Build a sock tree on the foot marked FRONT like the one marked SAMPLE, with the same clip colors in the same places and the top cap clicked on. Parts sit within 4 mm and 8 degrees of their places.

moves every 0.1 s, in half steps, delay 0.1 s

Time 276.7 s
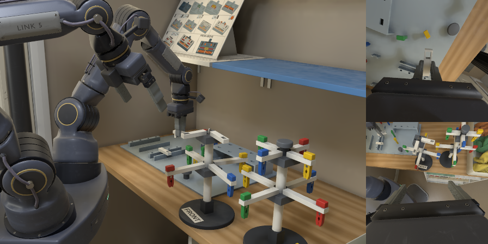C516 R483553464538583540572500431110e390515407 L503617608500600500444501417017e462511560

L519442388500450500500e466480413
L523442388498448500500e470490414
L529440389498448500500e474498410
L531440391498448500500e480506411
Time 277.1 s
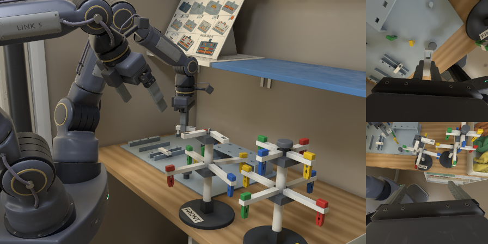C516 R483553464538583540572500431110e390515407 L507603581500600500483500401017e453506537

L535440393500450500500
L539440396500450500500
L542442398498450500500
L547440397498452500500
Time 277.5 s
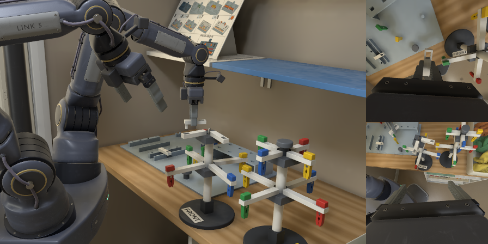C516 R483553464538583540572500431110e390515407 L515591559500600501519501402017e450509521

L551442395498462500500e515530441
L552448397498472500500e522532450
L552458403498484500500e527530463
L547472413498492500500
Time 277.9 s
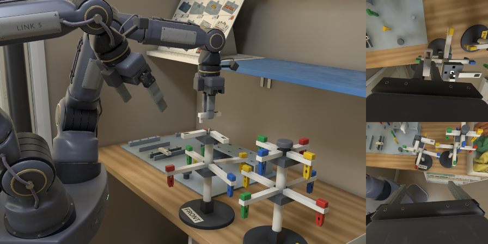C516 R483553464538583540572500431110e390515407 L525580539500600500542500409017e452514512

L534492436
L522508454
L507514477
L501514492
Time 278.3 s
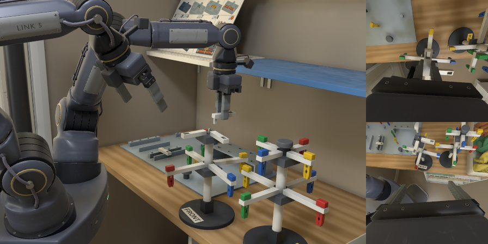C516 R483553464538583540572500431110e390515407 L533578524499600500545500411017e457518507

L498508500
hold
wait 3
L498498504
L497500506
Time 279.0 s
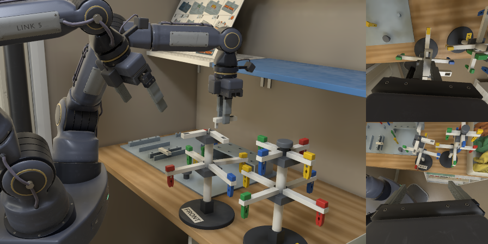C516 R483553464538583540572500431110e390515407 L534580523500600500545500411017e457519506

hold
hold
hold
L498498502
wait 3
L498502504
L498506504
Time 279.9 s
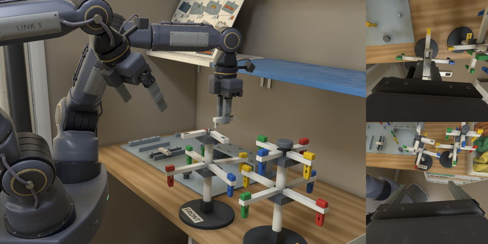C516 R483553464538583540572500431110e390515407 L534580523500600500545500411017e457519507

L498508504
L498510502
L498510502
L498510502
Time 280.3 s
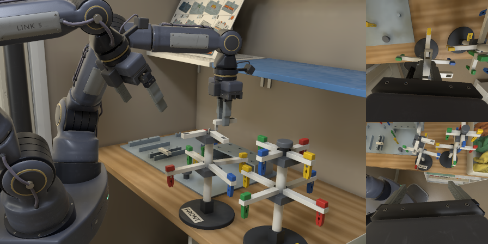C516 R483553464538583540572500431110e390515407 L534582523500600500545500411017e457519506

L498510502
L498510502
L498510504
L498510504
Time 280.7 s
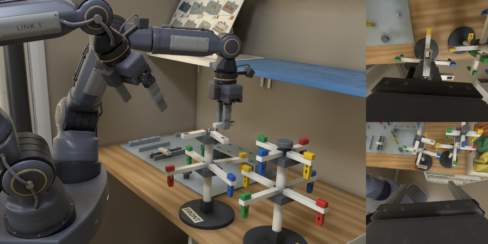C516 R483553464538583540572500431110e390515407 L534584523500600500545500411017e457520506

L498510504
L498510502
L498510502e503510490
L498510502
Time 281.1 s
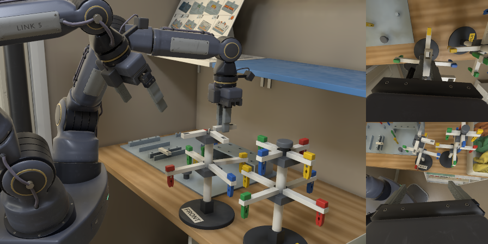C516 R483553464538583540572500431110e390515407 L534587523500600500545500411017e458520506

L498506502
hold
hold
L498500502
hold
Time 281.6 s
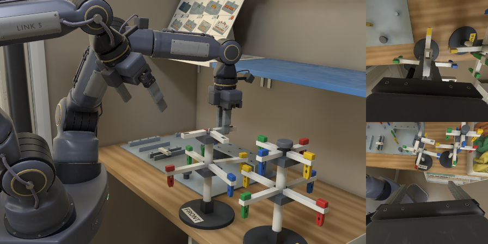C516 R483553464538583540572500431110e390515407 L534588523500600500545500411017e458521504

hold
hold
L498500504500500500510
hold
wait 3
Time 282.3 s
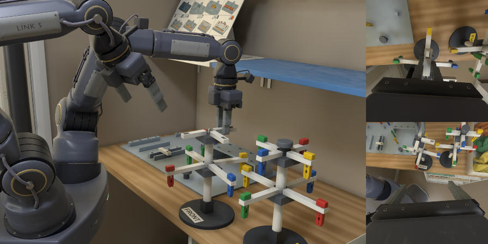C516 R483553464538583540572500431110e390515407 L534588523500600500545500411027e458521504

hold
L498494502
L498476502
L495456507500498498500
L485452526500496498500
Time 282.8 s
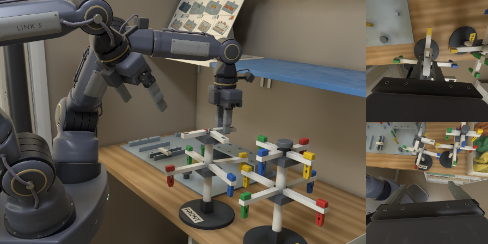C516 R483553464538583540572500431110e390515407 L534585523500600500545500411027e457520506

L472462549500494500500
L456486581500482498500e476478517
L443510606502470496500e474480513
L440528614504456497500e481488506
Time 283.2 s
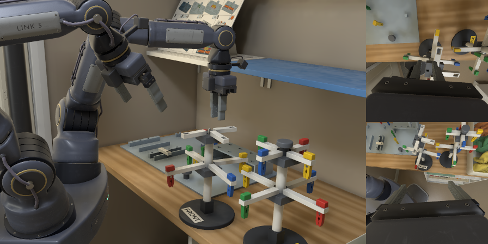C516 R483553464538583540572500431110e390515407 L529579533501600500551500414027e454516509

L442540614504446497500e496496503
L444548612505442495500e508504499
L444552612507440495500
L446554612508438497500
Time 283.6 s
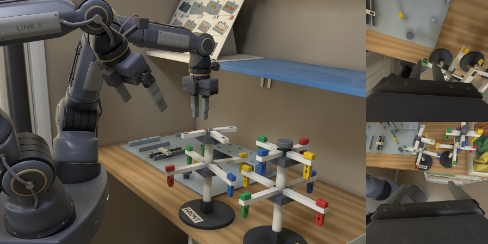C516 R483553464538583540572500431110e390515407 L517587556503600503577499437027e451514510

L449556611508440499503
L451558609508440499500
L449562611508440499500e569528526
L453562607508442499500e574534535
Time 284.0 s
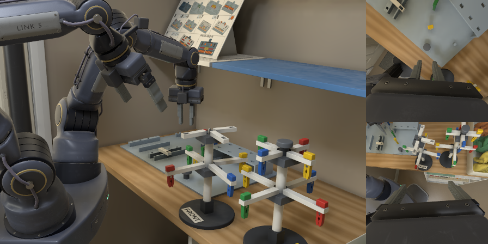C516 R483553464538583540572500431110e390515407 L506599579502599510597500476027e460517513

L453562607508442499500e579538548
L455566609508440501500e583544560
L457566610508440501500e584552572
L459568608508442501500e579558582
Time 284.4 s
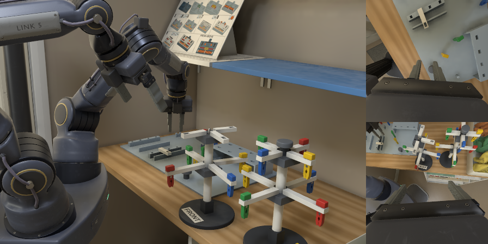C516 R483553464538583540572500431110e390515407 L495614604495599515597501525030e481528527

L461566604506448503500e568560589
L466564599504462502500e556558591
L471558589504474500500
L478544568502486500500
